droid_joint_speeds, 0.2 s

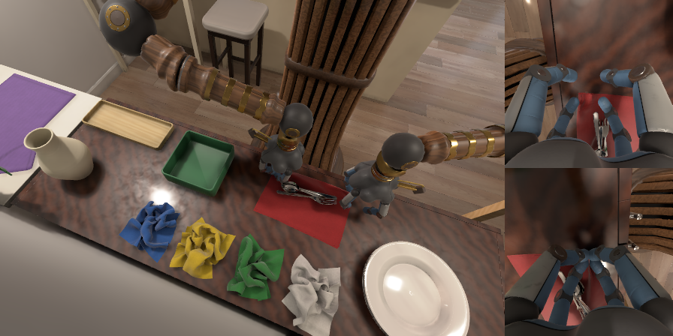R joints 32 67 -122 116 55 -78 -31, 433 -47 16, -1 -6 -100, -60 80 -4, 3, tips 0 -10 176, 11 0 176, 2 12 176, -12 -1 175. L joints 73 55 -123 124 41 -90 -69, 432 236 19, 0 7 -100, 67 74 5, 62, tips 0 41 178, 41 0 178, 0 -41 178, -40 0 177. Torso joints 452. Base. Camera 817 0 745, -44 -15 -88, -36 93 2

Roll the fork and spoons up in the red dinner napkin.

[0.00, 0.00, 0.00, 0.00, 0.00, 0.00, 0.00, 1.00, 0.000, 0.000, 0.000, 0.000, 0.000, 0.000, 0.000, 0.000, 0.000, 0.000, 0.000, 0.000, -0.03, -0.01, 0.02, -0.03, 0.00, 0.01, -0.01, 0.72, 0.000, -0.025, -0.009, -0.039, 0.000, -0.014, 0.001, 0.036, -0.014, 0.037, 0.001, -0.011, 0.000, 0.000, 0.000, 0.00]
